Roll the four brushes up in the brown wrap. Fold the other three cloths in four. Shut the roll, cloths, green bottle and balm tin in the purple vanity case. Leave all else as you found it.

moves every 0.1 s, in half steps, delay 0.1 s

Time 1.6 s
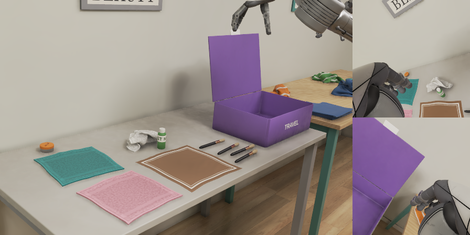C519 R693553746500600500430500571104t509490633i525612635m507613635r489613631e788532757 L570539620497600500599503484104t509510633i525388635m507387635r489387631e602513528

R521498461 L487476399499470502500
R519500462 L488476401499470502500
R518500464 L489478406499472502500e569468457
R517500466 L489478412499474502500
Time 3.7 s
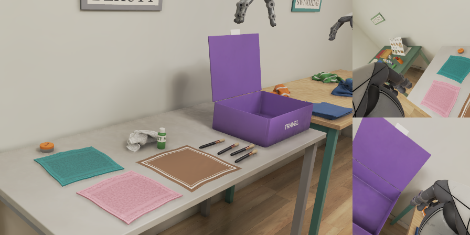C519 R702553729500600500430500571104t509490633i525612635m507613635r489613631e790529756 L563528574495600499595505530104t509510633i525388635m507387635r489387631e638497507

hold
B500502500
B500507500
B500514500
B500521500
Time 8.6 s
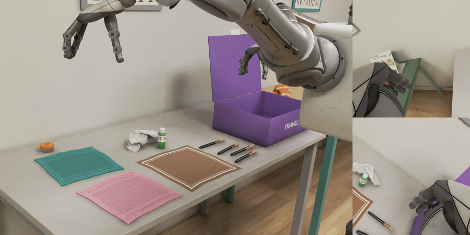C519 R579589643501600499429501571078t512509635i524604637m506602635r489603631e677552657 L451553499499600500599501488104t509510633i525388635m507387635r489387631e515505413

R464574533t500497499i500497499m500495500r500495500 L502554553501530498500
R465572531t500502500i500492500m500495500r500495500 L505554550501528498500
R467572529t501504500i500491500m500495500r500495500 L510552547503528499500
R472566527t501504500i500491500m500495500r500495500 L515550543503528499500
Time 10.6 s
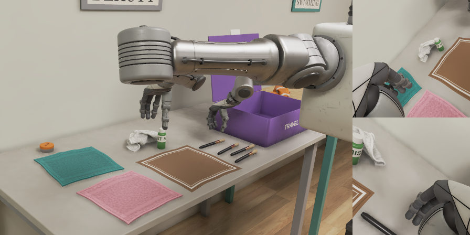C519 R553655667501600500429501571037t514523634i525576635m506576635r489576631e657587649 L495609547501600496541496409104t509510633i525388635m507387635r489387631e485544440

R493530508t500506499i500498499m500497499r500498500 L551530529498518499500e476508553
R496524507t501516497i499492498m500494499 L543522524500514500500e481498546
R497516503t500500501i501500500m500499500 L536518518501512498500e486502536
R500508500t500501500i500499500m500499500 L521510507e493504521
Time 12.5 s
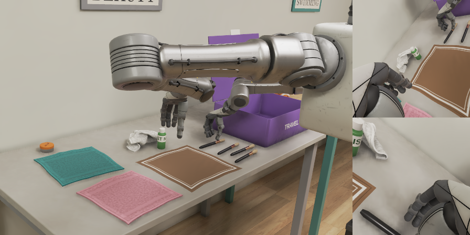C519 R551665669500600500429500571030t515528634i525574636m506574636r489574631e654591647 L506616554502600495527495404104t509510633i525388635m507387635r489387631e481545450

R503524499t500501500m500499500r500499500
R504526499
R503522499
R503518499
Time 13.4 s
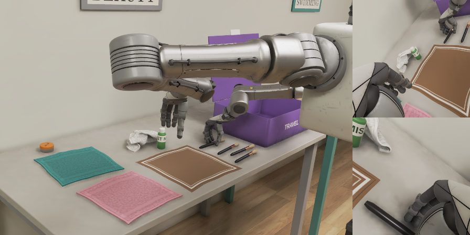C519 R551670669500600500429500571028t515529634i525573636m506572635r489573631e653594646 L506616554502600495527495404104t509510633i525388635m507387635r489387631e481545450

Rt500501500i500499500m500499500r500499500
Ri500498500
Rt501503500i500496500m500497500r500497500
Rt500505499i500497499m500499499
Rt501510498i500494498m500497499
Rt501509498i499494498
Rt501508499r500497500
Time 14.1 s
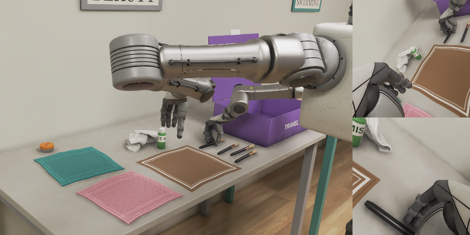C519 R551671669500600500429500571017t516535633i525567634m506569635r489570631e653594646 L506616554502600495527495404104t509510633i525388635m507387635r489387631e481545450

Rt500505499i500499500
Rt500504499i500499500m500499500
Rt500504499
Rt500503499m500499500r500497500
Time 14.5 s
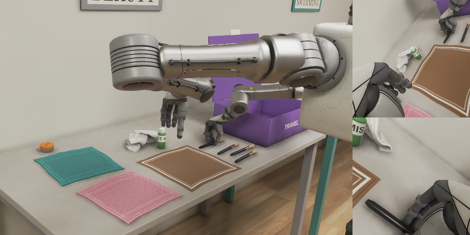C519 R551671669500600500429501571013t517537633i524566634m506568634r489567631e653594645 L506616554502600495527495404104t509510633i525388635m507387635r489387631e481545450

Rt500503499i500499500
Rt500503499r500497500
Rt499503499m500499500
Rt499503499i500499500
Rt499503499
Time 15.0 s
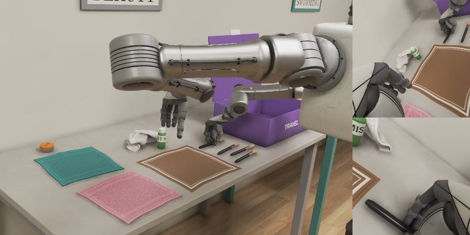C519 R551671669500600500429500571012t517538632i524565634m506567634r489565631e653594645 L506616554502600495527495404104t509510633i525388635m507387635r489387631e481545450

Rt499503499
Rt499503500i500499500
Rt499503500
Rt499503499
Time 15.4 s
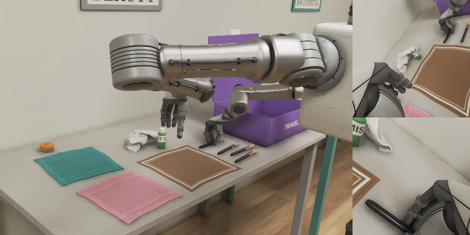C519 R551671669500600500429500571012t517538633i524565634m506567634r489565631e653594645 L506616554502600495527495404104t509510633i525388635m507387635r489387631e481545450

Rt500503499i500498500m500499500
Rt499503499i500497500
Rt500503499
R503502499t500504499
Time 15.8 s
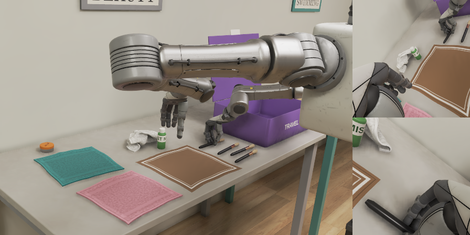C519 R551671669500600500429500571011t517538633i524565635m506566634r489564631e653594645 L506616554502600495527495404104t509510633i525388635m507387635r489387631e481545450

R503498499t500504499
R503492499t500504499m500499500r500499500
R503486499t500504499
R503480499t500504499
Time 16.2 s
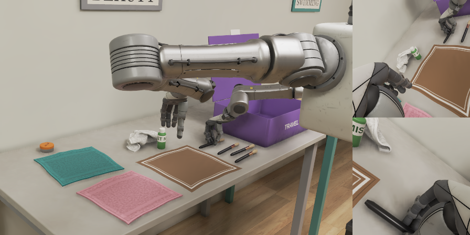C519 R551670669500600500429500571011t517538633i525565635m506566634r489564632e653593646 L506616554502600495527495404104t509510633i525388635m507387635r489387631e481545450

R503480499t500504499i500497499r500498499
R499478496t500504499
R497478489t500504499
R492478472t500505499i499497499r499500500
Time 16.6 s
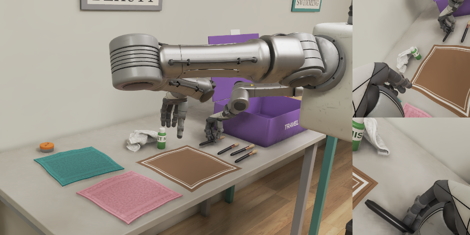C519 R551666669500600500429500571011t517538633i525565635m506565634r489564631e654591647 L506616554502600495527495404104t509510633i525388635m507387635r489387631e481545450

R483476448t500505499
R474474424t500505499
R469474408t500505499i500496499m500499500e467520485
R466478403t500505499
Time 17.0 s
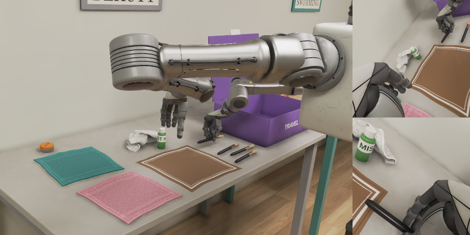C519 R545661654500600500429500571011t517538633i524565635m506565635r488564631e650593646 L506616554502600495527495404104t509510633i525388635m507387635r489387631e481545450

R468484405t500505499m500498500r501500500
R470492412t500506499
R472498417t500506498i499496499r500499500
R473504420t500506498i499495499m500498499e455528471
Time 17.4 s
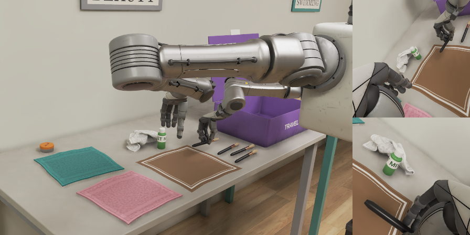C519 R539659638500600500430500571010t517538634i525564635m506565635r489564631e641597642 L506616554502600495527495404104t509510633i525388635m507387635r489387631e481545450

R472508417t500506498m500497499e454532466
R472512419
R473512422e445508476
R478514426e441488487
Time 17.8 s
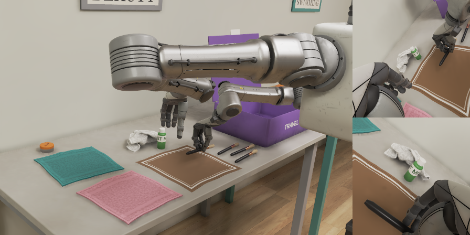C519 R532661619500600500430500571010t517538634i524564635m506565635r488563631e631602636 L506616554502600495527495404104t509510633i525388635m507387635r489387631e481545450

R480514432e439476495
R482512446e442472496
R488510460e451474497
R494506473e467482498
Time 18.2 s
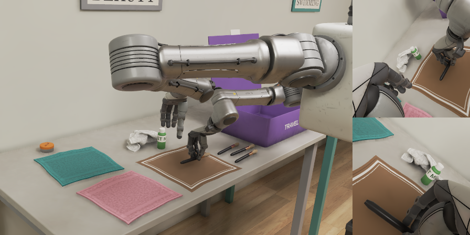C519 R528664608500600500430500571010t517538634i524564635m506564635r488563631e620597635 L506616554502600495527495404104t509510633i525388635m507387635r489387631e481545450

R500502487e484492497
hold
hold
hold
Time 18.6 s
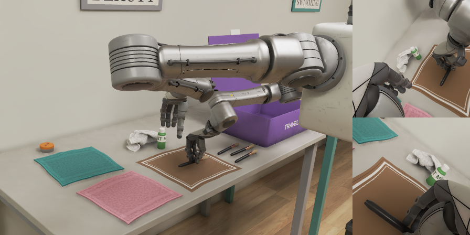C519 R527665605500600500430500571010t517538634i524564635m506564635r488563631e618596634 L506616554502600495527495404104t509510633i525388635m507387635r489387631e481545450

R502502501e494496500
R502508501e491492501
R502514501e489490501
R503516499e489492501
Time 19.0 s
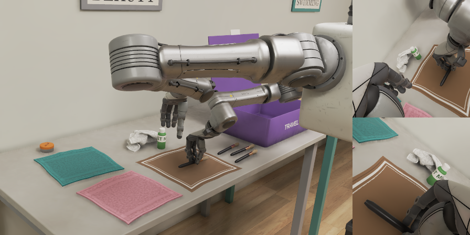C519 R527666605500600500430500571010t517538634i524564635m506564635r488563631e617595635 L506616554502600495527495404104t509510633i525388635m507387635r489387631e481545450

R504514499e492498498
R504510501
R502504501
hold
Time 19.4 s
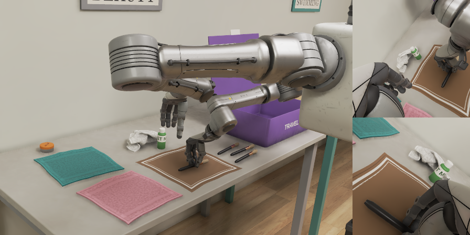C519 R527669606500600500430500571010t517538634i524564635m506564635r488563631e616595635 L506616554502600495527495404104t509510633i525388635m507387635r489387631e481545450

hold
hold
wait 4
Rt500506499m500499500
Rt500505499i500496499
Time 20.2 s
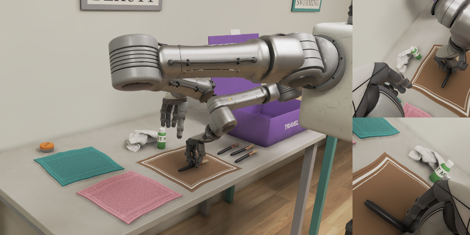C519 R527669605500600500429500571010t516538634i524564635m506565635r488563631e616595635 L506616554502600495527495404104t509510633i525388635m507387635r489387631e481545450

Rt500503499i500498499
Rt500500499i499500500m500500499
Ri500501500r500501500
Rt500499500i500501500m500501500
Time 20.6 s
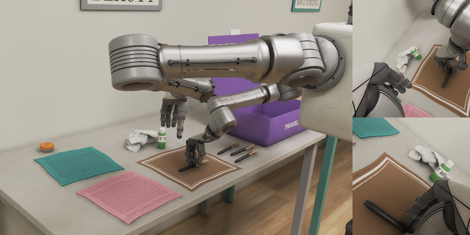C519 R527669605500600500429500571012t516537634i524565635m506565635r488563631e616595635 L506616554502600495527495404104t509510633i525388635m507387635r489387631e481545450

Rt500501500
Rt500499500r500501500
Rt500497500i500503500m500504500r500504500
hold
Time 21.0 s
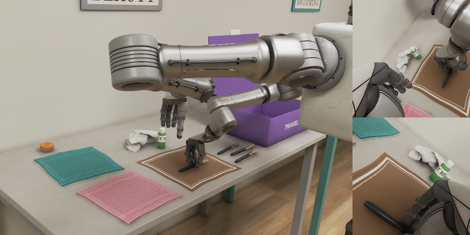C519 R527669605500600500429500571014t516536634i525566635m506566635r488565631e616595635 L506616554502600495527495404104t509510633i525388635m507387635r489387631e481545450

Ri500503500r500505500
Rt500498500i500502500
Rt499496500i500503500m500502500r500504500
Ri500503500
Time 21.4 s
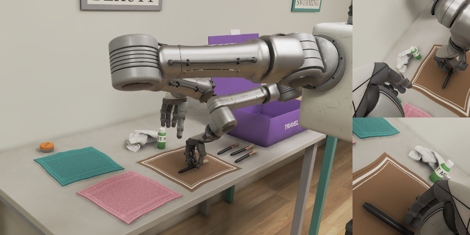C519 R527669605500600500429500571021t516532634i525569635m506570635r488571631e616595635 L506616554502600495527495404104t509510633i525388635m507387635r489387631e481545450

hold
hold
Rt500499500i500501500m500502500r500501500
Ri500501500
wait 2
R504488499
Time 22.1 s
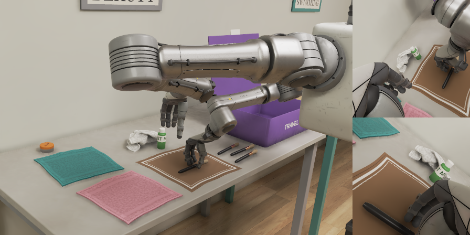C519 R527669605500600500429500571027t515529634i525572635m506573635r488573631e616595635 L506616554502600495527495404104t509510633i525388635m507387635r489387631e481545450

R504476501
R505468504
R507466504
R513470511
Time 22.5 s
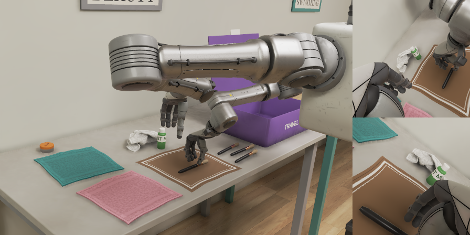C519 R528664606500600500429500571027t515529634i525572635m506573635r488573631e617592637 L506616554502600495527495404104t509510633i525388635m507387635r489387631e481545450

R518476521
R531480540500498500500
R544482558500496500500
R556484573500496500500e570474544
